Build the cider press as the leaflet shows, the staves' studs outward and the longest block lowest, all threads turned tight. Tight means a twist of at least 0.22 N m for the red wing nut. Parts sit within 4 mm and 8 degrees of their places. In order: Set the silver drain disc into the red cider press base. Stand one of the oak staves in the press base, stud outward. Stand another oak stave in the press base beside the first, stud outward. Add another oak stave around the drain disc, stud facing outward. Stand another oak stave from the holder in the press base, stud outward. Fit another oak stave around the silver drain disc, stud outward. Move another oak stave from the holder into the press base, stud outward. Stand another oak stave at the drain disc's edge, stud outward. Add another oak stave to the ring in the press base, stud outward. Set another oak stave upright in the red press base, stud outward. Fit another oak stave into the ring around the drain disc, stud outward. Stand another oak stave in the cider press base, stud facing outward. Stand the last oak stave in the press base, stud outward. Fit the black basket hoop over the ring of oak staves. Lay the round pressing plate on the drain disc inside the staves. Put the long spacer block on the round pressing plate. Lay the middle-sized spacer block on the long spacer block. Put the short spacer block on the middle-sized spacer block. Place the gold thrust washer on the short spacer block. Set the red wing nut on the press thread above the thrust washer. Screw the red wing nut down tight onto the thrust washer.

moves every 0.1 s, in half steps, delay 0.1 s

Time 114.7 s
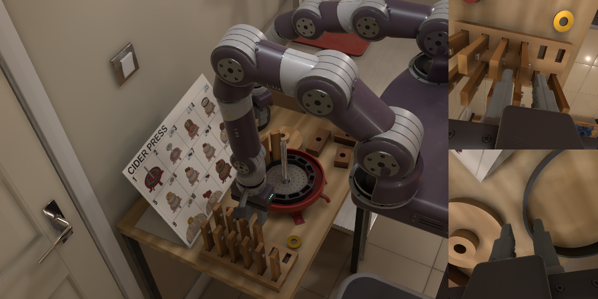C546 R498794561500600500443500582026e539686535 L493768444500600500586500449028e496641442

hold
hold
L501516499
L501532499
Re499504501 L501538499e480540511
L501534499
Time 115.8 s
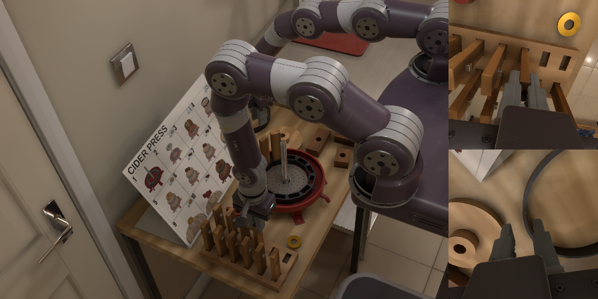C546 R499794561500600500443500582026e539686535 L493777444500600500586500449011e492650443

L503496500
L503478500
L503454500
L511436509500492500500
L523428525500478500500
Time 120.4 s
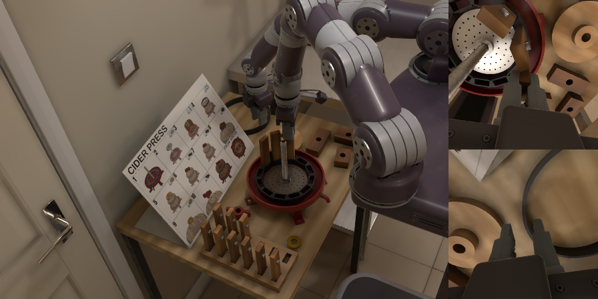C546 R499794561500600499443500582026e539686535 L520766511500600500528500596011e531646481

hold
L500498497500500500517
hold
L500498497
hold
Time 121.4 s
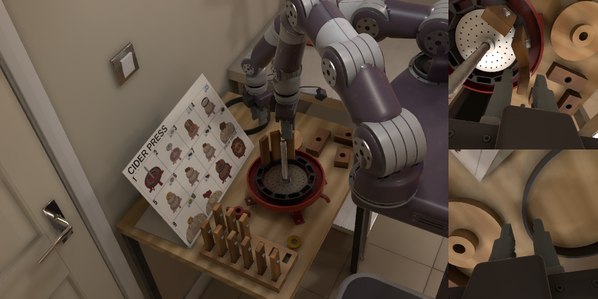C546 R499794561500600499443500582026e539686535 L520760511500600500531500595028e532640478

L479436460500558500500
L459460424497570500500
L445482400497574500500
L440494392500574500500
L440502389500574500500
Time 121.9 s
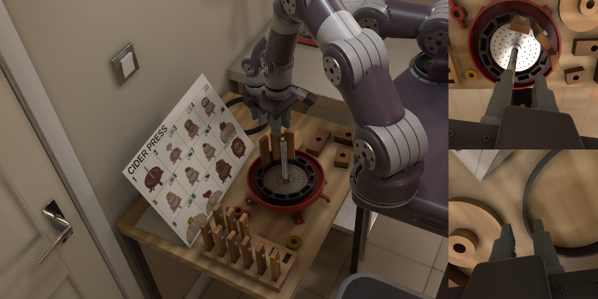C546 R499794561500600499443500582026e539686535 L510748495500600500578500563028e524628465

L440508386499576501500
L443522392497576503500
L443538395497576503500
L448552401499574501500
L451560406499572501500
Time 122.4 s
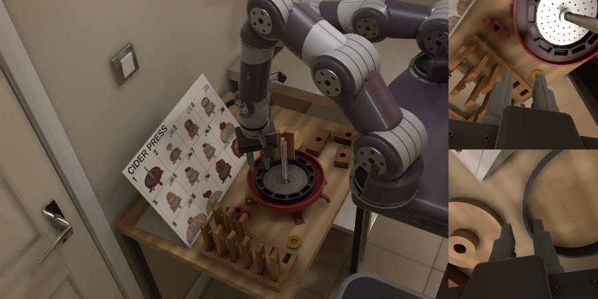C546 R499794561500600500443500582026e539686535 L494754467500600501600500498028e508631452

L458558419499562501500
L467550432499552501500
L476536448499538501500
L484522465500524503500
L492510483500514503500
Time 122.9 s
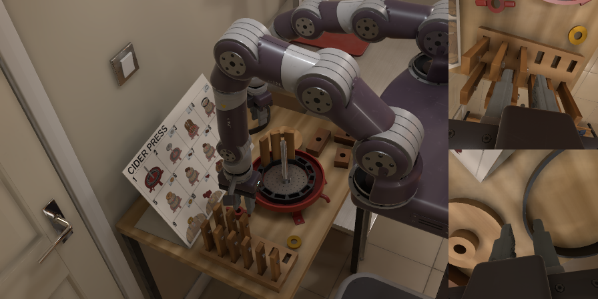C546 R498794561500600500443500582026e539686535 L485767450500600500588500452028e496641443

hold
L501498499500500500500
hold
hold
L501516501
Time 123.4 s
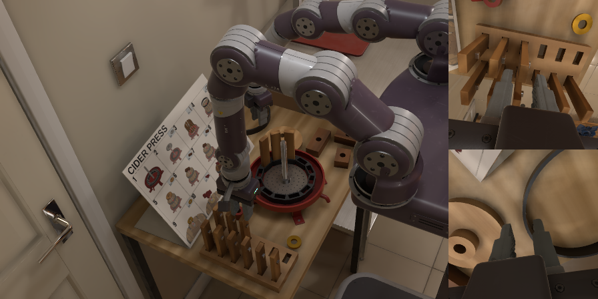C546 R498794561500600500443500582026e539686535 L484768449500600500586500449028e495642443

L503532503
L503538500
L501534499
L501522499
L503510500500500500472
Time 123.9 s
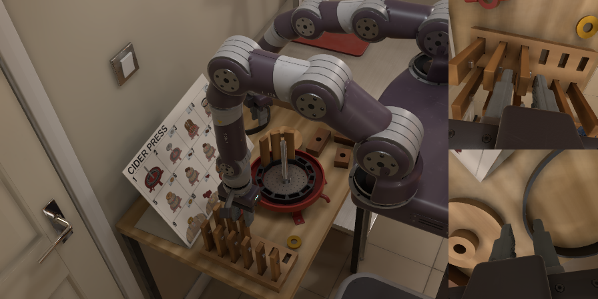C546 R498794561500600500443500582026e539686535 L484776449500600500586500449028e492650444

hold
hold
hold
L501496499
L501478499
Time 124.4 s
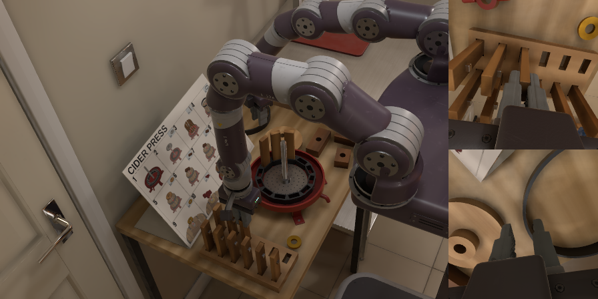C546 R498794561500600500443500582026e539686535 L484777449500600500586500449011e492650444

L503458500501498501500
L510438507500494500500
L523428516500486500500
L550434539500468500500
L574450562500450500500
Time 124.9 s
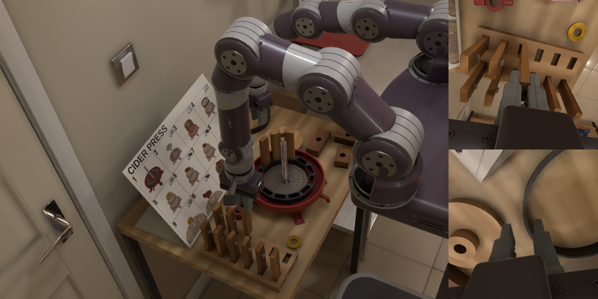C546 R498794561500600500443500582026e539686535 L489762453499600500592501460011e501636446

L591464577500440497500
L596474580500436497500
L596486583499434499500
L593494585499434499500e580496571
L584496594500432500500e584504561
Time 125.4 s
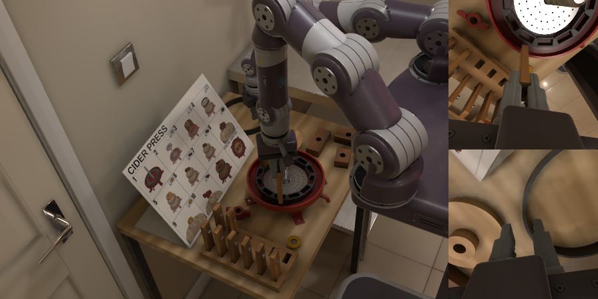C546 R498794561500600500443500582026e539686535 L514757474500600500598500518011e520630465

L576496599500432500500e580508554
L560500597501438499500e561516547
L541504593501446499500e542524540
L521508579503460500500e526526531
L511510558503472500500e513526523
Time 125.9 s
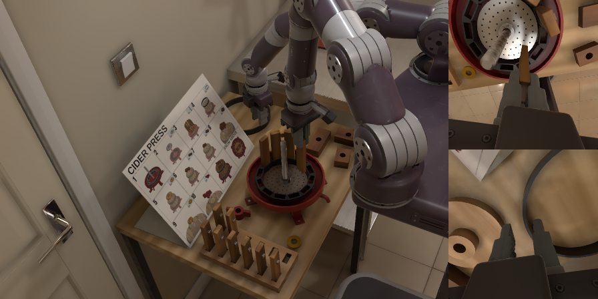C546 R499794561500600500443500582026e539686535 L527757497499600499578501562011e534633475

L507508546e506524519
L504506534501496499500e505520514
L504502519e503514509
Le500506503
hold
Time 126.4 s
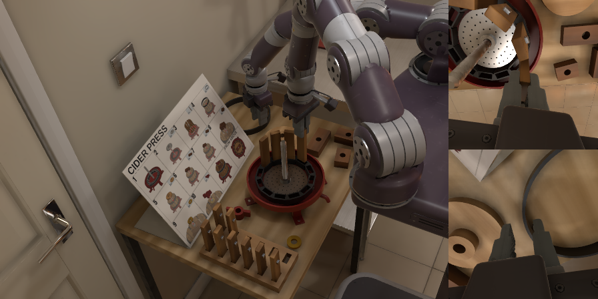C546 R499794561500600500443500582026e539686535 L528759507500600500572500569011e537638479

L500500497
hold
L500502497
L500506494
L500508494
L500508497
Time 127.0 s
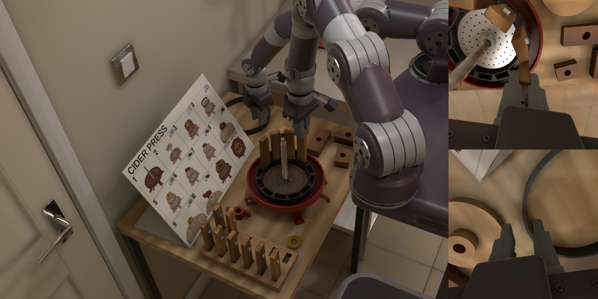C546 R499794561500600500443500582026e539686535 L528760506500600500572500569011e536639479

L501508499
L501510499
L500510497
L502508496
L502506496
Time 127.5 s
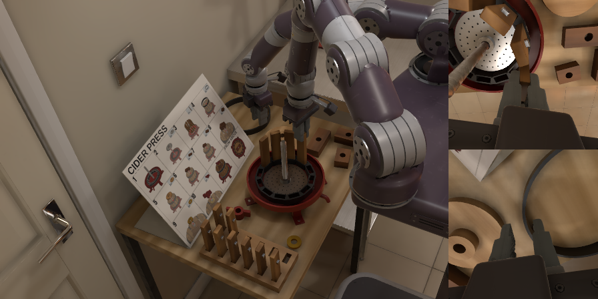C546 R499794561500600500443500582026e539686535 L528763507500600500572500569011e536642481

L500508497
L500508497
L500508497
hold
hold
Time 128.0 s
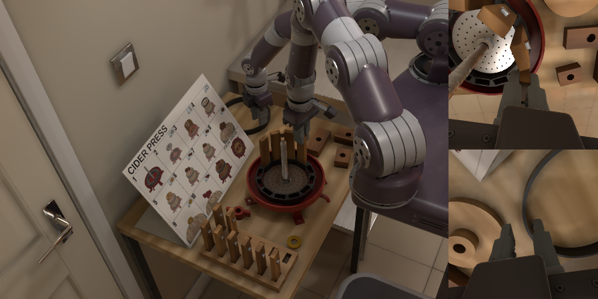C546 R499794561500600500443500582026e539686535 L528766506500600500572500569011e535644481

hold
L501498499500500500517
hold
hold
hold
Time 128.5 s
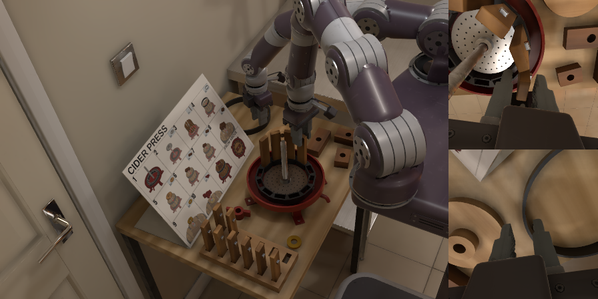C546 R499794561500600500443500582026e539686535 L528766507500600500572500569028e535644481

L500488497
L502470496
L500446494501508501500
L500424494500520500500
L482426478500534500500
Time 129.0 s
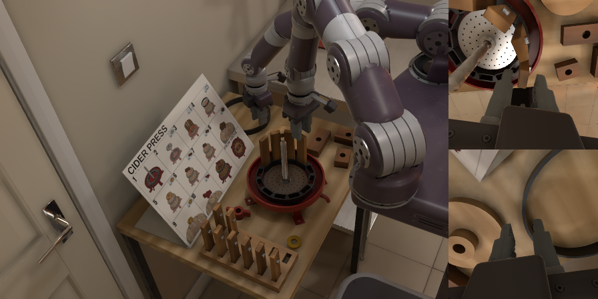C546 R499794561500600499443500582026e539686535 L528755506500600500577500564028e537635477

L454448450499546501500
L428474425499552501500
L415490412499552499500
L413498406499552499500
L414504408499552501500
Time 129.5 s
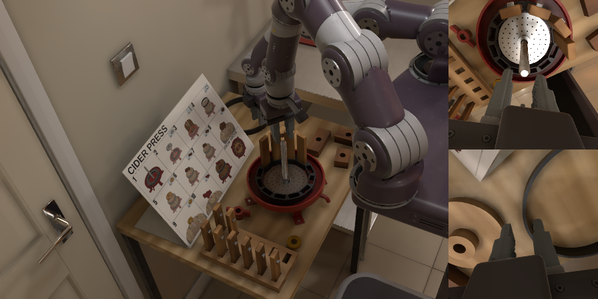C546 R498794561500600500443500582026e539686535 L509748488501600501597499523028e524626464

L415514409497552503500
L417526411500552503500
L420542414499552501500
L424558418499552501500
L430562425499548501500
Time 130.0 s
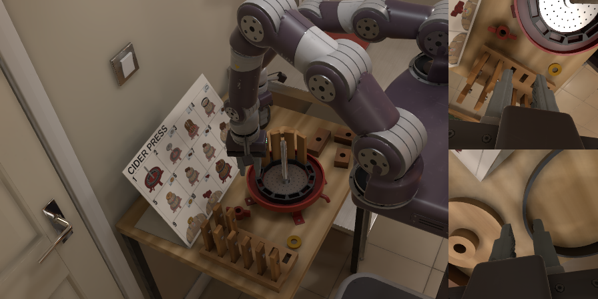C546 R499794561500600500443500582026e539686535 L490755468501600501598499480028e509630454

L440558433500542503500
L454544447500534503500
L466532461498526504500
L481518477498516504500
L495506488
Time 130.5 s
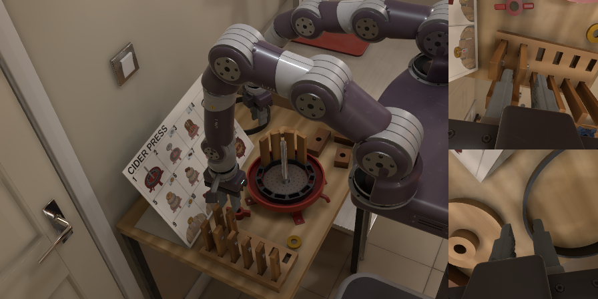C546 R498794561500600500443500582026e539685535 L476768454500600500586500449028e494643444

L500500497500500500500
hold
hold
hold
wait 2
L503498500
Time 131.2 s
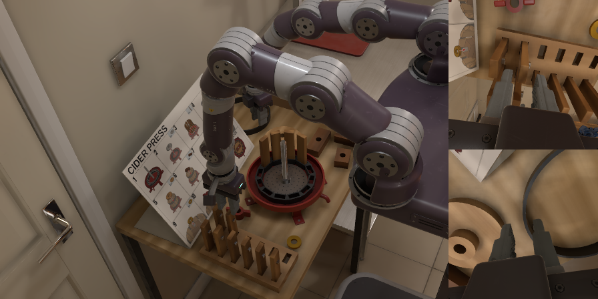C546 R498794561500600500443500582026e539686535 L476768454500600500586500449028e494644444

hold
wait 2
L503516500
L503532500
L503538500
L500534500
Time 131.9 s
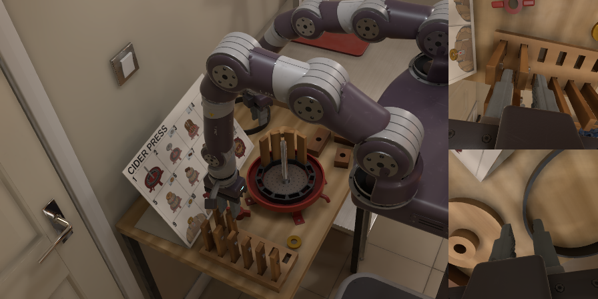C546 R498794561500600500443500582026e539686535 L476774454500600500586500449028e492649445

L501522499
L503510497500500500472
hold
L503498500
hold
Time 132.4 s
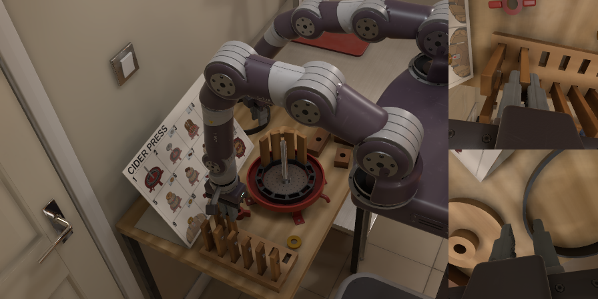C546 R498794561500600500443500582026e539685535 L476777454500600500586500449011e491652446

L501494499
L501480499
L503460500
L510440505500498500500
L521428511500494500500
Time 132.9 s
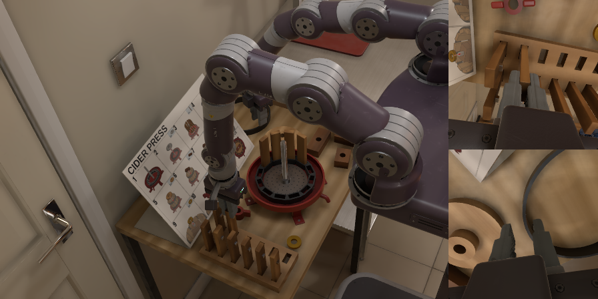C546 R498794561500600500443500582026e539686535 L476769455500600500586500450011e494645445

L550434530500482500500
L580448548500470500500
L596464559499464499500
L603474563500460497500
L605486563501460499500
